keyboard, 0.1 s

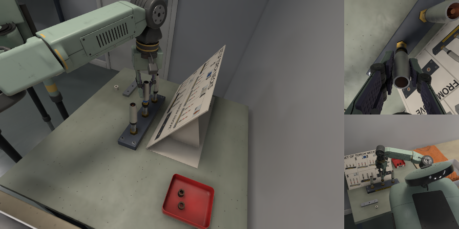R -41 371 472, 0 100 0, 95 0 31, 24. Base. Camera 526, 10 71 70, 99 -14 0

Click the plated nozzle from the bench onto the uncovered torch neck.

> f1 x23
